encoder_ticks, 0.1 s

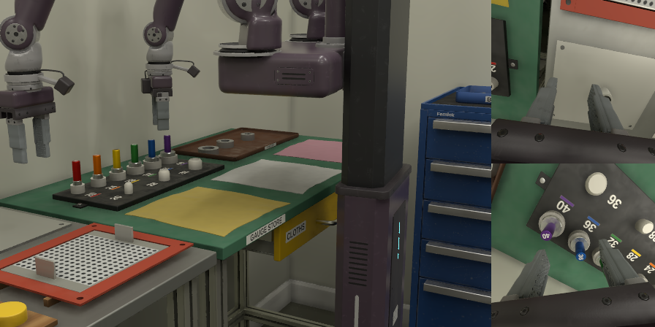R joints -15 33 39 86 1 21 -25, 431 -84 965, 1 1 -100, -64 76 0, 70. L joints 33 39 26 88 1 28 -39, 409 411 989, -1 -1 -100, 11 99 -1, 44. Torso joints 855. Base. Camera -466 1356 1262, 40 -88 -23, -91 -41 -1
1872,2420,2494,3029,2058,2288,1759,70,2420,2491,2342,3045,2054,2369,1599,44,855,0,0,2048

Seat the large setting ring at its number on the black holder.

1933,2402,2509,3056,2052,2267,1609,72,2419,2490,2342,3046,2053,2368,1600,44,855,0,0,2048
